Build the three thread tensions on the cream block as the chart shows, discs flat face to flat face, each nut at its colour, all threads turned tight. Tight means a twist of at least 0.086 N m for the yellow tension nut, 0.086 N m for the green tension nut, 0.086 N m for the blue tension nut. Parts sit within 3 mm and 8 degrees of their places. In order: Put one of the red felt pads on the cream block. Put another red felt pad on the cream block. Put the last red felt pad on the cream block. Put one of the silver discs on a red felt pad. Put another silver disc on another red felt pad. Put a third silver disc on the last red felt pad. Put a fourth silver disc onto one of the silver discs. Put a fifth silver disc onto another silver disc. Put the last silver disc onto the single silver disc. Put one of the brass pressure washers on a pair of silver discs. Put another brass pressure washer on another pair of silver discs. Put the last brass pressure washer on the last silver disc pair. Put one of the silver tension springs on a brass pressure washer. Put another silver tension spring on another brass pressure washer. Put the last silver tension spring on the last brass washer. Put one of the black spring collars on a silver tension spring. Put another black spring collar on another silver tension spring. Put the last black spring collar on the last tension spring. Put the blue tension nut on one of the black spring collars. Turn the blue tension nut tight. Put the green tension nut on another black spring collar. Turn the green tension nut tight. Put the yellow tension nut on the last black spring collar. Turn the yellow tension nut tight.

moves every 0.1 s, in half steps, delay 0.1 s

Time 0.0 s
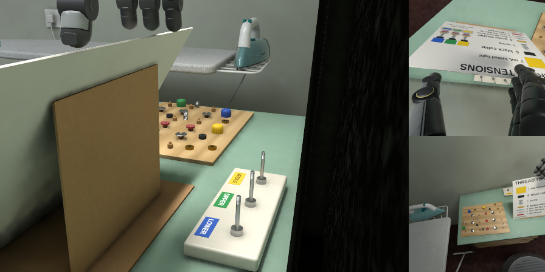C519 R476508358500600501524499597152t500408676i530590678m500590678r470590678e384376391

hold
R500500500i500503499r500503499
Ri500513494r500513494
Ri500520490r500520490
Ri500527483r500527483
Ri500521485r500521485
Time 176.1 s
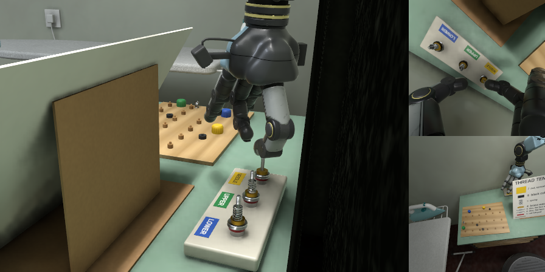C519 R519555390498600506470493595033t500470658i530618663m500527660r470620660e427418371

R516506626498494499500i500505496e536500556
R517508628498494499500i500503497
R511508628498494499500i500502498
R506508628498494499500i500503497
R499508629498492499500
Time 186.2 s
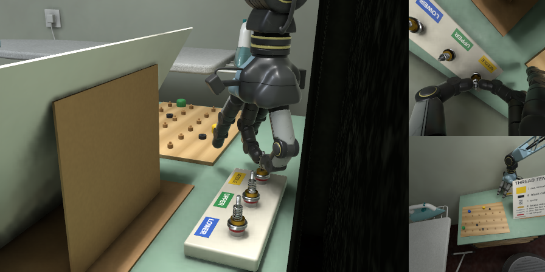C519 R523567397500600500464500593008t500481658i530610668m500512660r470610668e436423379

R500508500
R500504500
hold
hold
Rt500501500m500498499
R498498499t500500501m500499500
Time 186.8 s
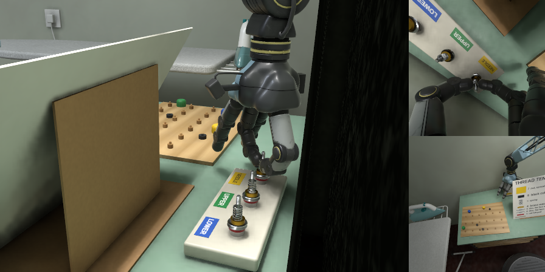C519 R523568397500600500464500593008t500481658i530610668m500512660r470610668e436424379

R500496500t500499500m500501500
R500494500
R500482500t500499499m500501499
R499466502t500498499m500501499
R500450511500502500500t500494500i500501499m500506500r500501499
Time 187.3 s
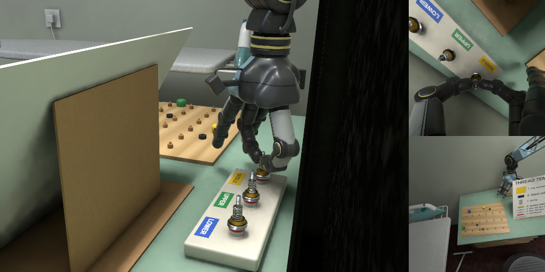C519 R523565397500600500464500593011t500479658i530610668m500514660r470610668e436423379

R500448524t500492500i500508495m500510500r500507495
R502458549500504500500t500490501i500511492m500512500r500511492
R502478573500506500500t500492501i500510492m500510500r500511492
R503498602500510500500t500496500m500506500r500507494e520494548
R497510619502512501500t500500499i500505496r500504497
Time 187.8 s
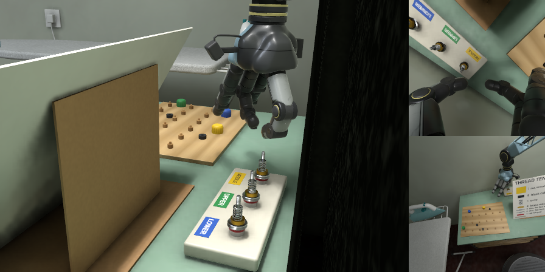C519 R524556409500600500468500595035t500469658i530618663m500527660r470621660e434416385

R482518623502514501500r500504497
R466520621500514500500t500501500i500505496r500503497
R449520615500516500500i500504496
R434518608500514500500r500501499
R430520593500512500500r500503497
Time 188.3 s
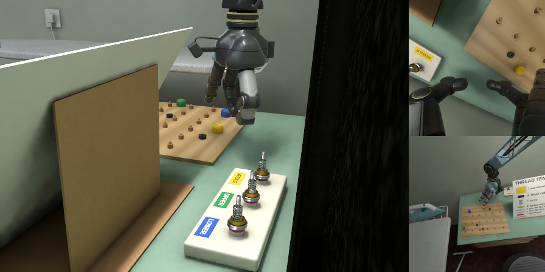C519 R515561441500600500481500598036t500469658i530623658m500529660r470622659e438413402

R434522580500510500500
R447528560502506501500
R460530546502504501500
R475530526
R490526513
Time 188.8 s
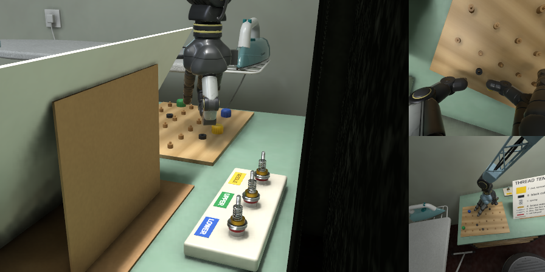C519 R500568458500600500488500599036t500469658i530625657m500529660r470622659e438409416

R497516503
hold
hold
R500510500t500502500m500498500r500502498
R500522500t500505500m500495500
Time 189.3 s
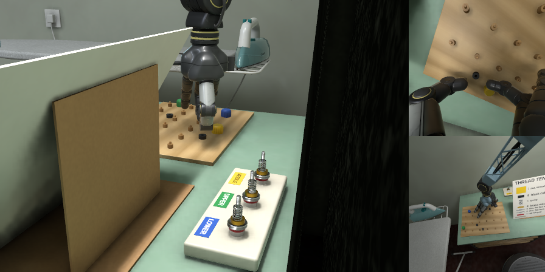C519 R500570459500600500488500599036t500470658i530625657m500529660r470622659e440410417

R500528500m500495500
R498524499t500504500m500495500r500503497
R498518499m500495500
R499512502t500502500m500495500
Rt500503500m500495500
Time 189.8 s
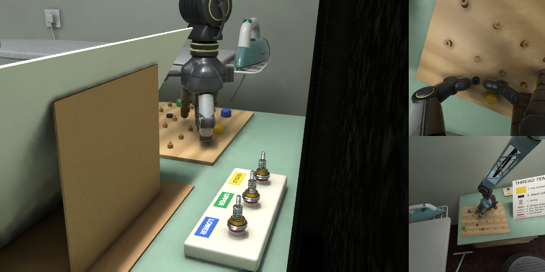C519 R499577459500600500488500599023t500475658i530625657m500521660r470621660e443414418

Rt500504500m500495500
Rt500504500m500495500
Rt500504500m500495500
Rt500504500m500495500
Rt500504500m500495500
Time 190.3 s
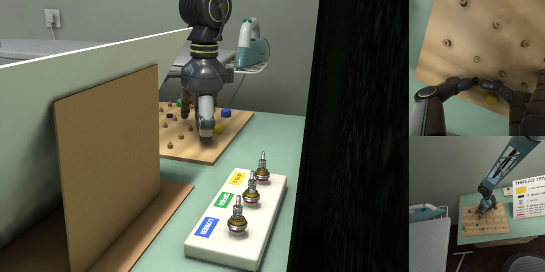C519 R499577459500600500488500599012t500479658i530625657m500514660r470621661e443414419

Rt500500499i500499501m500498499
Rt500501498i500494505m500496497r500500499
R500498500i500493506r500497502
R500492500t500503499i500492506m500495498r500497503
R500482500i500492506m500496499r500499501
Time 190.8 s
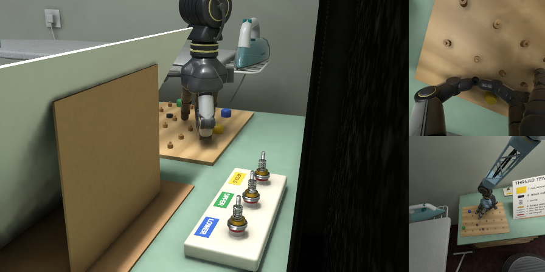C519 R499576459500600500488500599009t500480658i530619662m500512660r470615665e443414419

R500474500i500492506
R500470500i500493505r500499501
R500470500t500503498i500493505
R499480497
hold
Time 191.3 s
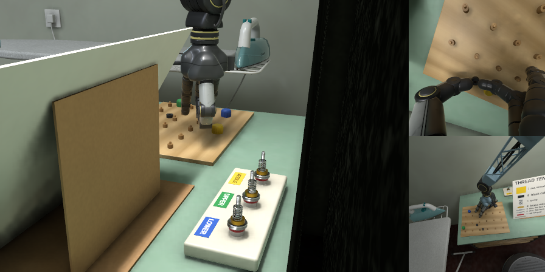C519 R500569459500600500488500599009t500480658i530608670m500512660r470615666e440410418

R500502500
hold
hold
hold
R506486496
R514472489
